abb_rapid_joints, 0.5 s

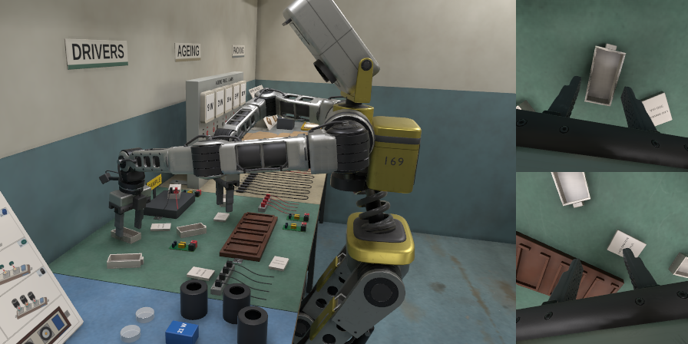R joints 94 25 -108 104 -90 74 37, 401 -62 68, 0 0 -100, 66 -75 0, 58. L joints 82 7 -98 35 91 -70 10, 631 115 35, 14 -4 -99, -32 -95 -1, 58. Torso joints 390. Base. Camera 61 1097 545, 19 -94 -29, -98 -21 4
T_ROB_R: MoveAbsJ [94.2,24.7,-107.6,104.2,-90.1,73.6,37.3], vmax, fine, tool0;
T_ROB_R: g_MoveTo 58.1;
T_ROB_L: MoveAbsJ [81.8,7.1,-97.6,35.0,90.6,-70.4,10.2], vmax, fine, tool0;
T_ROB_L: g_MoveTo 58.4;
Set_torso [389.7];
Set_base [0.0,0.0,0.0];

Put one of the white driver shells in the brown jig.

T_ROB_L: MoveAbsJ [80.4,6.2,-97.5,33.2,90.1,-69.3,9.3], vmax, fine, tool0;
Set_base [-0.1,0.0,0.0];
